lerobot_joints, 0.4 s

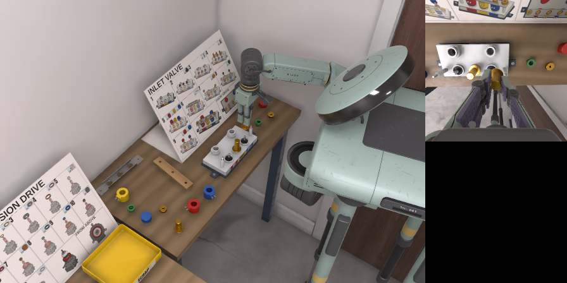R joints 110 105 -68 124 -66 99 -145, 486 -252 899, 0 -1 -100, -27 -96 1, 17. Torso joints 548. Base. Camera 175 967 2178, 22 -63 -75, -94 -35 2
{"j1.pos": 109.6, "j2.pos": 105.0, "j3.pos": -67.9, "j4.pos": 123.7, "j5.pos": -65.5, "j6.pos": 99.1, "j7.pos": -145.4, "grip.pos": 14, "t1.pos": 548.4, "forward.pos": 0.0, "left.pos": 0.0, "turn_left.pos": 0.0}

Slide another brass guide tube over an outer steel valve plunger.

{"j1.pos": 109.9, "j2.pos": 103.0, "j3.pos": -69.9, "j4.pos": 127.8, "j5.pos": -67.2, "j6.pos": 97.2, "j7.pos": -143.7, "grip.pos": 7, "t1.pos": 548.4, "forward.pos": -0.1, "left.pos": -0.2, "turn_left.pos": 0.0}
